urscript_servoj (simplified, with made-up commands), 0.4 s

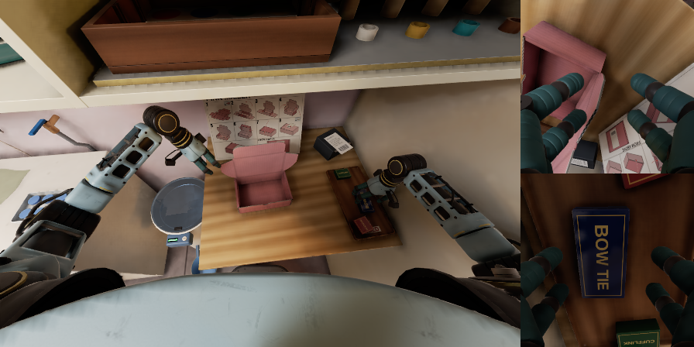R joints 5 55 -17 90 55 -81 -82, 412 -430 914, 0 0 -100, -4 100 0, 73, tips 19 -45 131, 19 44 131, -19 44 131, -19 -44 131. L joints 35 42 -37 99 68 -90 -107, 484 179 1041, 4 -34 -94, 81 57 -17, 38, tips 19 27 131, 19 -27 131, -19 -27 131, -19 27 131. Torso joints 871. Base. Head 0 58. Camera 122 -1 1556, 53 0 -85, 0 -100 0
right: servoj([0.0875, 0.9657, -0.2975, 1.5737, 0.9543, -1.4107, -1.4380])
right: rq_move(89)
right: set_thumb([0.019, -0.045, 0.131])
right: set_index([0.019, 0.044, 0.131])
right: set_middle([-0.019, 0.044, 0.131])
right: set_ring([-0.019, -0.044, 0.131])
left: servoj([0.6124, 0.7287, -0.6452, 1.7349, 1.1927, -1.5660, -1.8700])
left: rq_move(169)
left: set_thumb([0.019, 0.027, 0.131])
left: set_index([0.019, -0.027, 0.131])
left: set_middle([-0.019, -0.027, 0.131])
left: set_ring([-0.019, 0.027, 0.131])
set_torso([0.871])
set_base([0.000, 0.000, 0.0000])
set_head([0.0000, 1.0118])

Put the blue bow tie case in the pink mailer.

right: servoj([0.1040, 0.9316, -0.3193, 1.4927, 0.9428, -1.3671, -1.4849])
right: rq_move(88)
right: set_index([0.019, 0.045, 0.131])
right: set_middle([-0.019, 0.044, 0.130])
right: set_ring([-0.019, -0.045, 0.131])
left: set_ring([-0.019, 0.027, 0.132])
set_base([0.000, 0.000, 0.0002])
